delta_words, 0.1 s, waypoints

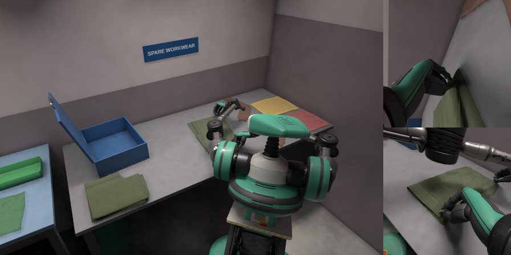R 237 969 1228, -32 92 -21, -73 -10 67, 0, tips 13 40 124, 22 52 126, 5 60 124, -13 51 122, -28 53 109. L 159 971 1654, -53 84 9, 21 23 -95, 0, tips 16 -41 124, 23 -55 125, 3 -48 126, -12 -47 122, -27 -50 110. Base. Camera 1003, -2 55 84, 100 4 0

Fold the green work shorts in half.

R right 0 tipaway 1 close 1t504507496i499499499m500505500r500512501l497510502 L right 0 tipaway 0t500492495i498500498m501493499r499489501l498489501 B500500500
